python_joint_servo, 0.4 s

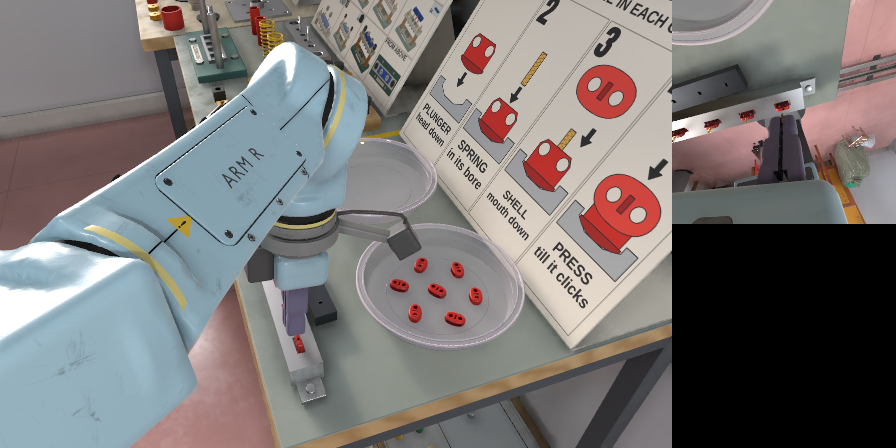R joints 47 78 84 103 139 -112 90, 552 -50 61, -12 -13 -98, 2 -99 13, 1. Torso joints 496. Base. Camera 499 -358 445, 22 72 -66, 95 -31 -2
arm.servo_j([0.823, 1.354, 1.465, 1.801, 2.420, -1.946, 1.573])
arm.gripper.move(0.001)
torso.move(0.496)
base.move(0.000, 0.000, 0.000)

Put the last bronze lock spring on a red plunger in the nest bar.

arm.servo_j([0.831, 1.365, 1.458, 1.807, 2.402, -1.937, 1.567])
arm.gripper.move(0.000)
